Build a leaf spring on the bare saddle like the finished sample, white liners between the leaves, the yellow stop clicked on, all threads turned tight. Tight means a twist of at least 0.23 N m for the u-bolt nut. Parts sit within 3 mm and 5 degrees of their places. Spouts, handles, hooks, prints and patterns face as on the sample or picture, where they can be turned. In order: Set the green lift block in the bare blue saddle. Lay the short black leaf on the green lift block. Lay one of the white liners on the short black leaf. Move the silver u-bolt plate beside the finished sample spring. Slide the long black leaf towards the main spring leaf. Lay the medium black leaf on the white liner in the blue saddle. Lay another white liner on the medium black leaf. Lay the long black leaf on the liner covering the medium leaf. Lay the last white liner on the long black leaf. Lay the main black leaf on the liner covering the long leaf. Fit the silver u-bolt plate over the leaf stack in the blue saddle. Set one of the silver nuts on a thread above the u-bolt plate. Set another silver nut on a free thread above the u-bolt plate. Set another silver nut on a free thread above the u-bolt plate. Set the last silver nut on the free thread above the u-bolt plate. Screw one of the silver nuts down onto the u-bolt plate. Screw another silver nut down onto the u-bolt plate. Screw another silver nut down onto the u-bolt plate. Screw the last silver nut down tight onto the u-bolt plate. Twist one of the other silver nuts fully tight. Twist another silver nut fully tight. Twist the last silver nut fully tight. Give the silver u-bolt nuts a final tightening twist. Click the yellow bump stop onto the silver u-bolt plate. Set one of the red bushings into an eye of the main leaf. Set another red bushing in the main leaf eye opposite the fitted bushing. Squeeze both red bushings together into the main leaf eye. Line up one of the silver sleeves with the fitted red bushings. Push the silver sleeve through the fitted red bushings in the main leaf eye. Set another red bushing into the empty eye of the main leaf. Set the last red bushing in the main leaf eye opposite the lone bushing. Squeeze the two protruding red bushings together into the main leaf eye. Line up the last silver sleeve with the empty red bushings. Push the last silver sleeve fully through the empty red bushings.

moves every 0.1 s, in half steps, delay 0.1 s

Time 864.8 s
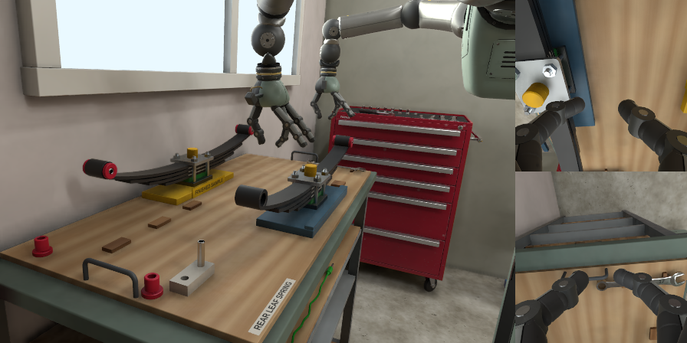C515 R564536621500600500591500458023t500479645i523601631m500520646r477602629e631444600 L504538481507599510419500559032t500526645i523397629m500476646r477398629e513444404

L434494423487508510500
L438498427486508509500
L451514441490506507500
L471528461494504505500
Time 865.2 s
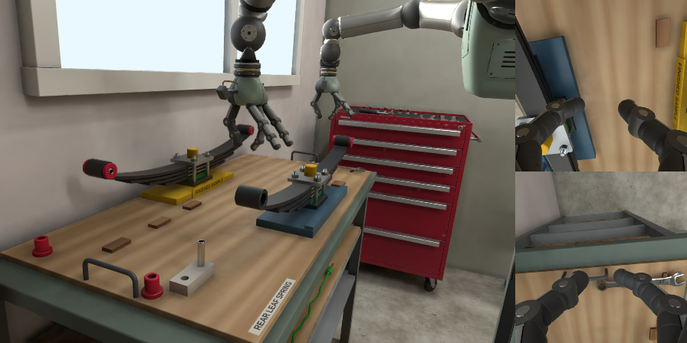C515 R564536621500600500591500458023t500479645i523601631m500520646r477602629e631444600 L490539466502600501423500563032t500526645i523397629m500476646r477397629e514442399

L485520478
hold
hold
hold
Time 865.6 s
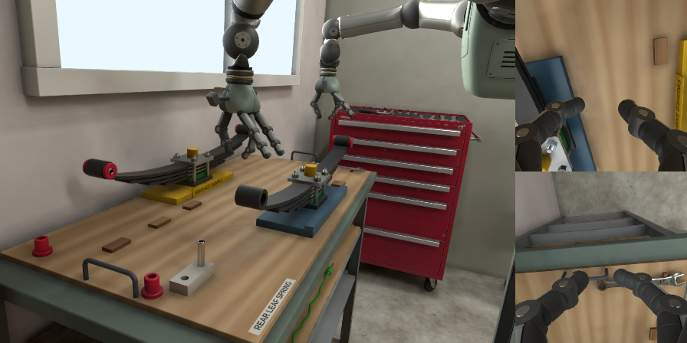C515 R564536621500600500591500458023t500479645i523601631m500520646r477602629e631444600 L488541463500600500423501564032t500526645i523397629m500476646r477397629e514443399

hold
L501500497
L502500499
hold
hold
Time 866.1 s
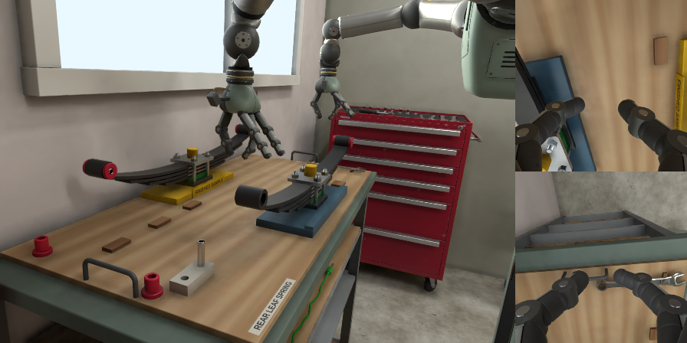C515 R563536621500600500591500458023t500479645i523601631m500520646r477602629e631444600 L488542463500600500423501564032t500526645i523397629m500476646r477397629e514443399

hold
B499502500
B498510500
B497520500
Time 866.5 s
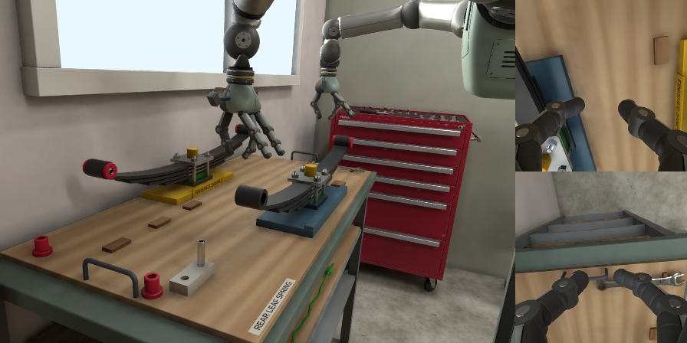C515 R563536620500600500591500458023t500479645i523601631m500520646r477602629e631444598 L488541463500600499423501564032t500526645i523397629m500476646r477397629e513443397

B496531499
B495541500
B494550500
B493555500
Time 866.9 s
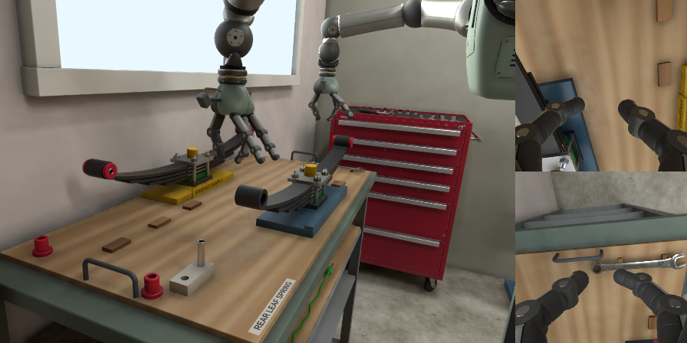C515 R558536603500600500591500458023t500479645i523601631m500520646r477602629e626444582 L483541445500600500423501564032t500526645i523397629m500476646r477397629e508443381

B492561499
B492564499
B492564499
B491564500
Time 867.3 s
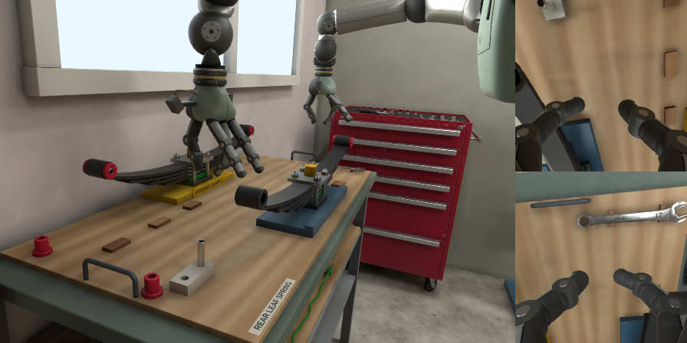C515 R551536580500600500591500458023t500479645i523601631m500520646r477602629e620444562 L475541422500600500423500564032t500526645i523397629m500476646r477397629e502443361

B491563500
B492559500
B493554499
B494546499
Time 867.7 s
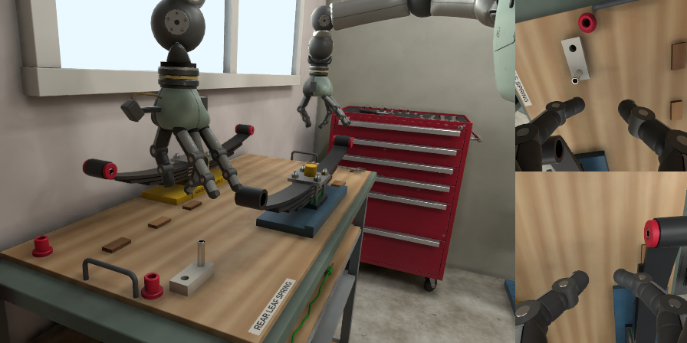C515 R542535550500600500590500457023t500479645i523601631m500520646r477602629e610444530 L466542393500600500423500564032t500526645i523397629m500476646r477397629e492443330

B495539500
B496529500
B498519500
B499509500
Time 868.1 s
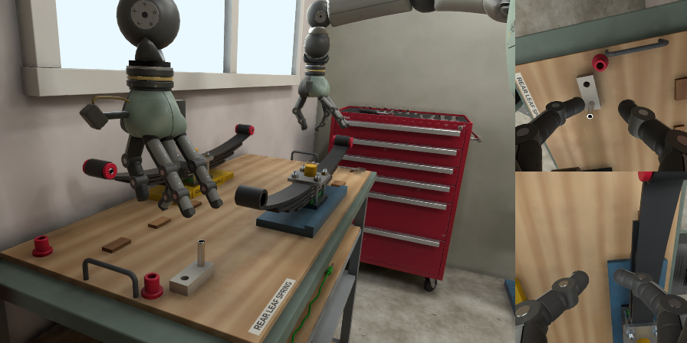C515 R538535537500600501590500457023t500479645i523601631m500520646r477602629e606444517 L462542380501600500423500564032t500526645i523397629m500476646r477397629e487443316

hold
hold
hold
hold
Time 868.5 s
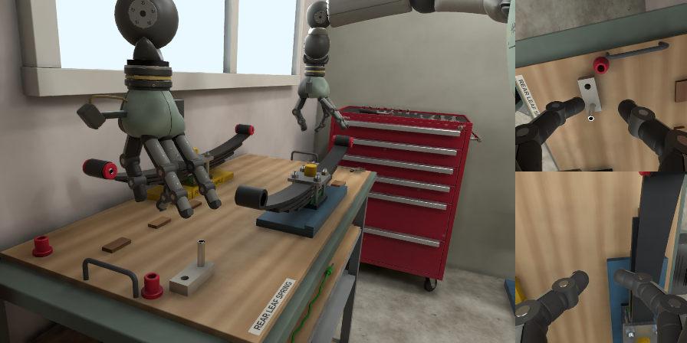C515 R539536538500600500590500457023t500479645i523601631m500520646r477602629e606444516 L462541381500600499423501564032t500526645i523397629m500476646r477397629e487443316

hold
hold
hold
hold
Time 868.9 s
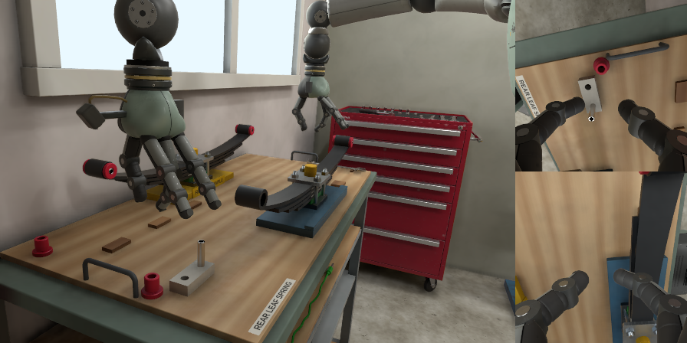C515 R538536537500600500590500457023t500479645i523601631m500520646r477602629e606444516 L462541380500600500423500564032t500526645i523397629m500476646r477397629e487443316

L504532494
L504564489
L501578488
L499574494
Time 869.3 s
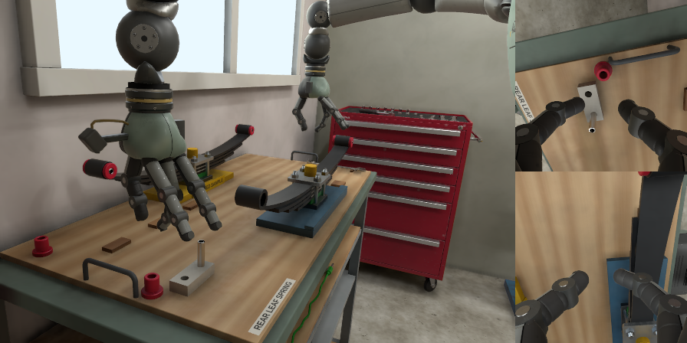C515 R538536537500600500590500457023t500479645i523601631m500520646r477602629e606444516 L463553379501600499423501564032t500526645i523397629m500476646r477397629e486450317

L501552497
L504530498
L504512498
hold
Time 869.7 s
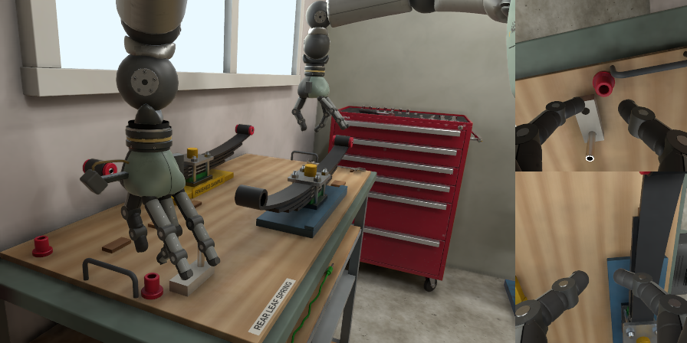C515 R538536537500600500590500457023t500479645i523601631m500520646r477602629e606444516 L463561379500600500423501564032t500526645i523397629m500476646r477397629e486454318

L501500497
L501500497
hold
hold
L500514500
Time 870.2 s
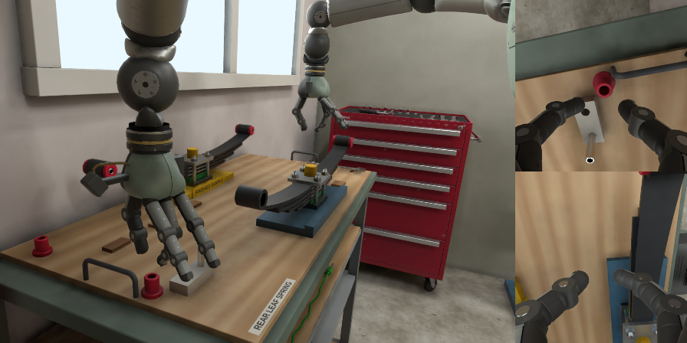C515 R538536537500600500590500457023t500479645i523601631m500520646r477602629e606444516 L462562379500600500423500564032t500526645i523397629m500476646r477397629e486455318

L499530503500498500500
L501536502
L500532500
L501528497
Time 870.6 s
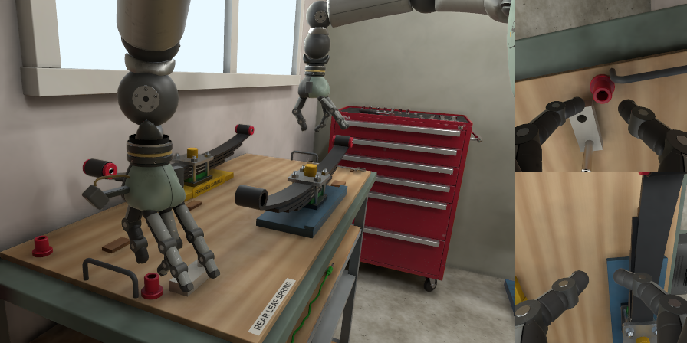C515 R538536537500600500590500457023t500479645i523601631m500520646r477602629e606444516 L462568380501600500423501563032t500526645i523397629m500476646r477397629e486459320

L501522497
L502516499
L502508499
L501502497
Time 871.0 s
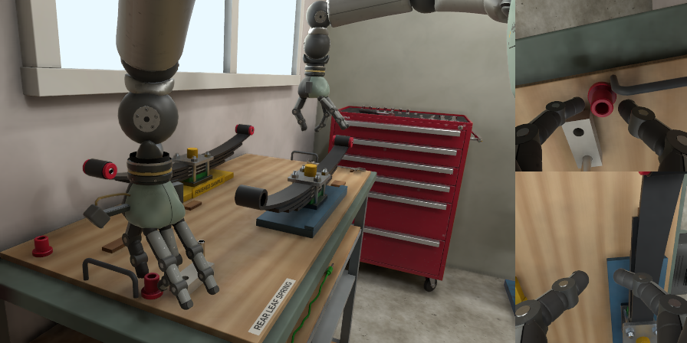C515 R538536537500600500590500457023t500479645i523601631m500520646r477602629e606444516 L462573380501600500423501564032t500526645i523397629m500476646r477397629e486461321

hold
Lt500498500m500501500
Lt500495500m500504500
hold
Lt500495500m500504500
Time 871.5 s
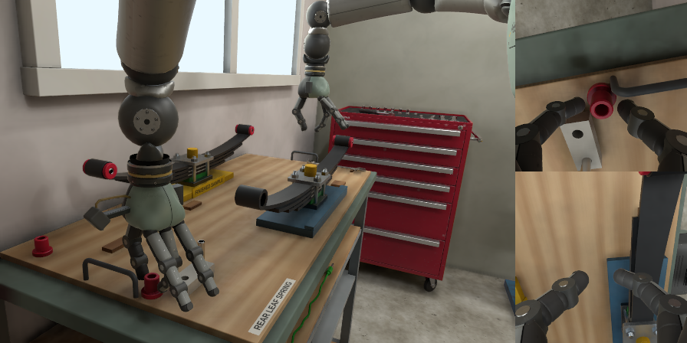C515 R538536537500600500590500457023t500479645i523601631m500520646r477602629e606444516 L462573380501600500423501563028t500524645i523397629m500478646r477397629e486461321

Lt500495500m500504500
Lt500495500m500504500
Lt500495500m500504500
Lt500499500m500500501
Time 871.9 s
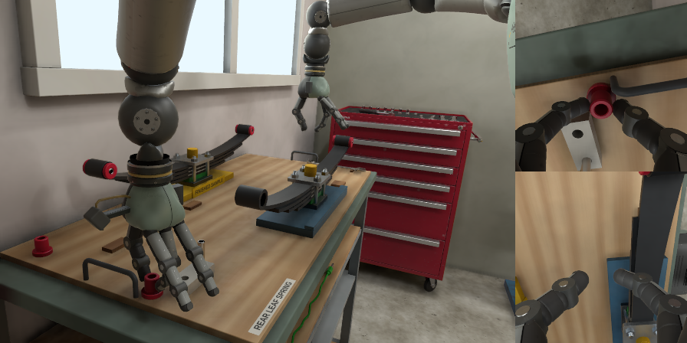C515 R538536537500600500590500457023t500479645i523601631m500520646r477602629e606444516 L462573380501600500423501563019t500519645i523397629m500482646r477397629e486461321

Lt500495498i500502502m500509497r500502502
Lt500489495i500506505m500518492r500506505
Lt500485493m500524488
Li500506505m500522490r500506505
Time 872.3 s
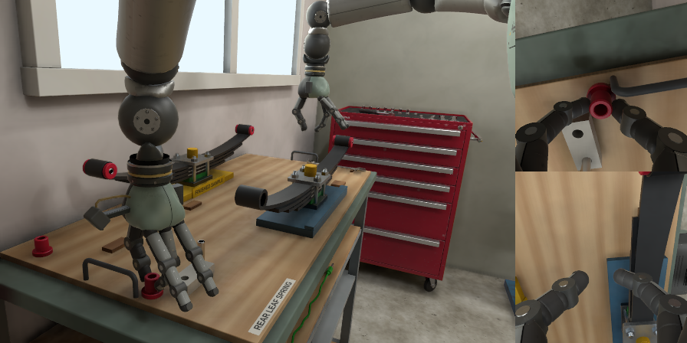C515 R538536537500600500590500457023t500479645i523601631m500520646r477602629e606444516 L462573380501600500423501563016t500517644i523401632m500484646r477401632e486461321

Lt500485494i500506505m500522490r500506505
Li500506505r500506505
Li500507505r500507505
R500498496t500498500m500502500 L502494499
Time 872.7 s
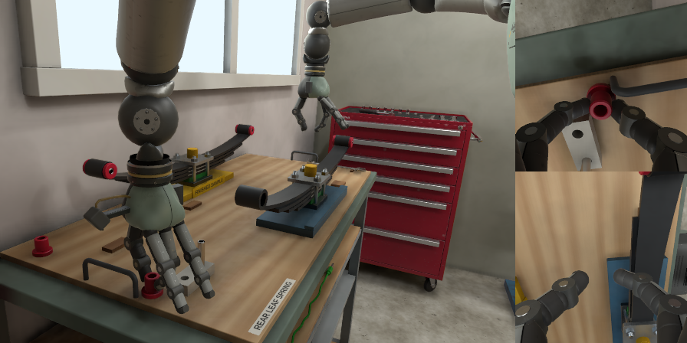C515 R538536537500600500590500457023t500479645i523601631m500520646r477602629e606444516 L462573380500600500423501563015t500517644i523407637m500484646r477407637e486461321

R492498484496500502500t500494500m500505500 L504472503503504501500
R482498466493500503500t500491500m500509500 L506450513508512503500i500503502r500503502e501466488
R469500448489500505500t500491500m500508500 L512446534518526505500
R461502435487500506500t500494500m500506500 L516456554527540505500
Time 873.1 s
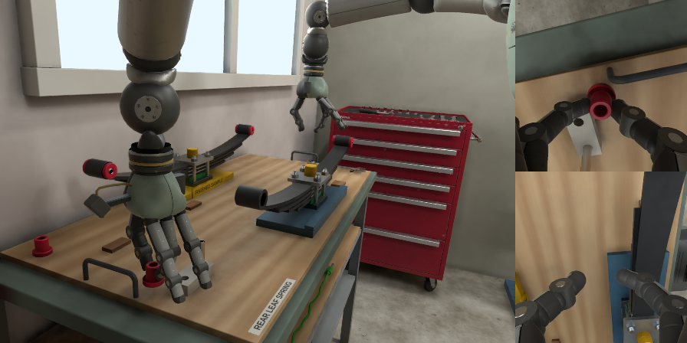C515 R535536533499600496590500457035t500473645i523601631m500526647r477602629e604445516 L463566383499600504427497569015t500517644i523412641m500484646r477412641e486456318

R453504423484500508500 L517460565531548505500
R447504419482500508500 L516462568532550507500
R446504417482500508500 L516462568534548506500
R448502416483500510500e470506492 L514462568534548506500
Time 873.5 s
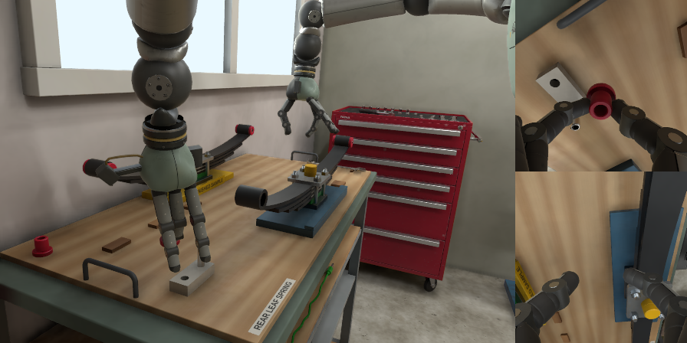C515 R524537516493598484590499457043t500469645i523601631m500530647r477602629e599447515 L466557398500596527457475587015t500517644i523413641m500484646r477413641e486454313

R449502415481500511500 L514462568534550506500
R448504416480500509500 L515464570534550506500
R445506415480500509500 L513464571534550506500
R446504417483500510500 L511466572532548507500
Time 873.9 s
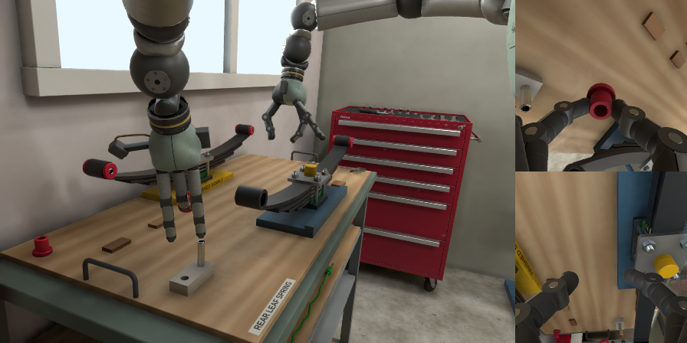C515 R512538497487595470590499457044t500469645i523601631m500530647r477602629e593450513 L470549414510586549492451587015t500516644i523413641m500484646r477413641e486455313

R449504418483500510500 L510466573532548507500
R448504418480500509500 L509468571532546507500
R448504418480500509500 L508490554525536506500
R449504418482500508500 L506512532515522504500
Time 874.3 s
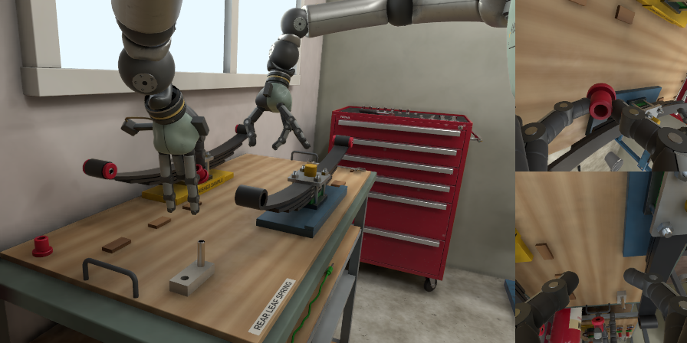C515 R500539479481588457591499458044t500468645i523601631m500530647r477602629e586456511 L472542430526574562523433570015t500516644i523413641m500484646r477413641e486458322

R448504416483500510500 L504514514509510500500
R449504415483500510500e460526481
R449504414480500509500
R449504420482500508500
